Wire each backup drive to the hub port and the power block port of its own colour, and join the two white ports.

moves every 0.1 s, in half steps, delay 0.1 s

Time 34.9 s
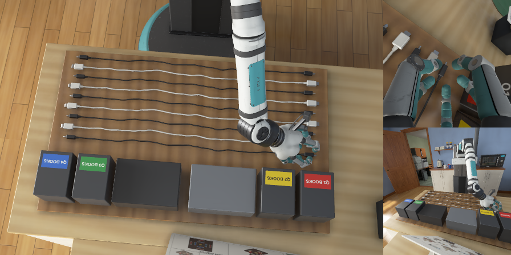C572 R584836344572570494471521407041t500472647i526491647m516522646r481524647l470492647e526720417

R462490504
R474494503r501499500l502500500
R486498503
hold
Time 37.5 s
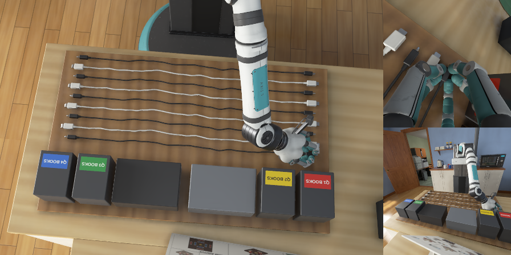C572 R589844344572569495473522406017t500484647i515495647m509513647r492516647l484492647e528730418

R498504502t500510493i486504490m491488491r508485491l515508491
Rt500512492i483505488m489485488r510481487l519510487
R500500500t500507495i490504493m494491493r506485491l514508491
Rt500505498i493503496m496494496r504487494l510508494
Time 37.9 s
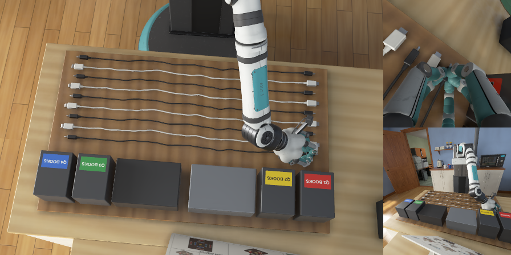C572 R589845344572569496473522406006t500490643i509497643m505507643r495514645l488492645e528730418

Rt500508495i488504492m493490492r507483489l516510489
R498498500t500509495
R498486502
R498472502500502500500
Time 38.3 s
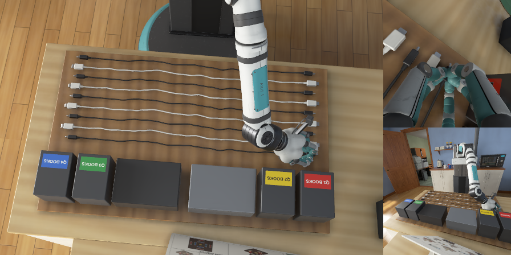C572 R589844344572569496473522406006t500490643i509497643m505507642r496514645l489492645e528730418

R499460504500514500500
R497458507500526500500
R496460511500532500500
R495466515500536500500
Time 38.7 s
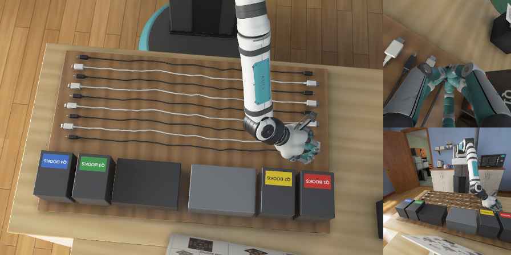C572 R589837344571569488463522410006t500491643i509497643m505507642r496514645l489492645e529718418

R494468518498538500500
R494468518498538500500
R492470518500538500500
R492472520500538498500
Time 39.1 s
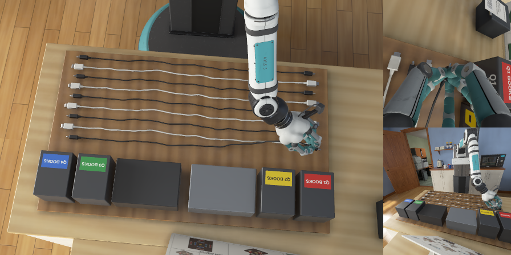C572 R588830346565569469440521423006t500491643i509497643m505507642r496514645l489492645e532702421

R492472520500538500500
R492472518500538500500
R490472519500538500500
R486474521498538500500
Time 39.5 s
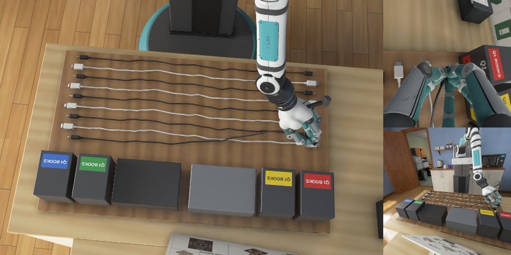C572 R586823350554569452421522442006t500491643i509497643m505507642r496514645l489492645e536691426

R482476520498540500500
R479480519500540500500
R477484517500538500500
R473486518498538500500
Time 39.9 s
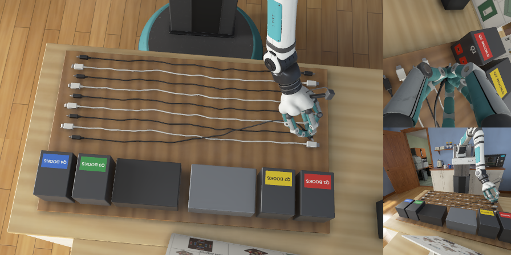C572 R583819353541569440409521463006t500491643i509497643m505507642r496514645l489492645e541683431

R471490516498540500500
R468494515500540500500
R468498513500540500500
R468502511498540500500r506482489
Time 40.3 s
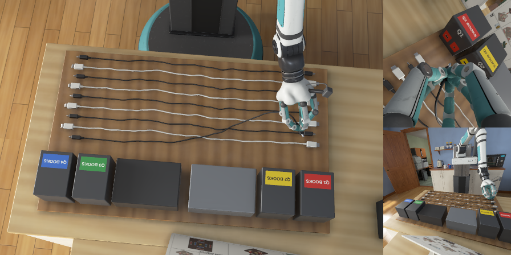C572 R576816357520569430403521493006t500491643i509497643m505507642r496514645l489492645e545680435

R467504509498540500500
R465506508500538500500
R459514501500530502500
R453522492500522502500
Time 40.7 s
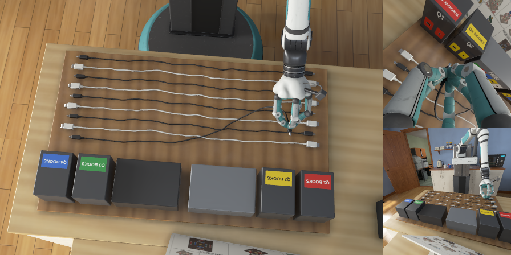C572 R569816358499568427405521521006t500491643i509497643m505507642r496514645l489492645e549680437

R456536475500512500500
R464546457
R473554449
R482552445
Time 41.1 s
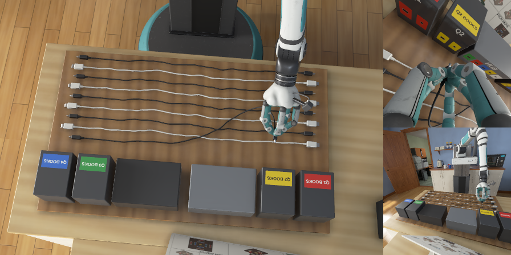C572 R561822354492569428407521530006t500491643i509497643m505507642r496514645l489492645e547687432

R487544450
R493536459
R496526472
R498518482
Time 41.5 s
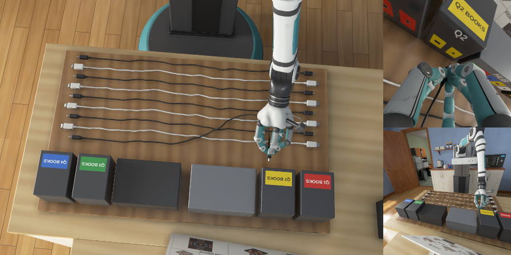C572 R557833342491569428407521531006t500491643i509497643m505507642r496514645l489492645e545698426

R498510490
R498504498
hold
hold
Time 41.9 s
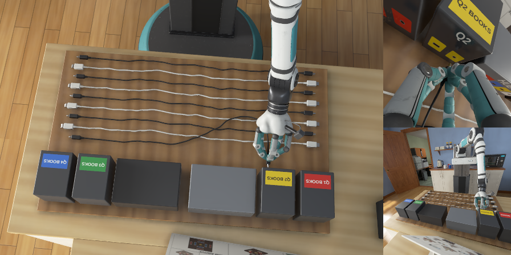C572 R557836339492569428407521530006t500491643i509497643m505507642r496514645l489492645e544702425

R497500495498502498500
R495500487497504497500
R495500487
R497500488
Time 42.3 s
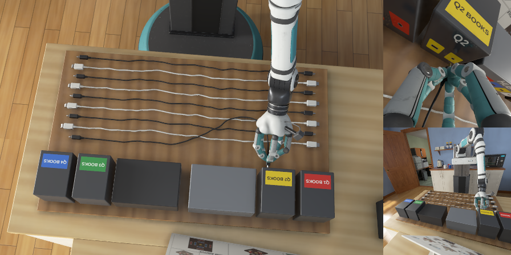C572 R557836337491568427408522531006t500491643i509497643m505507642r496514645l489492645e544703425

R498502490
R496502493
R497500495
R499500494
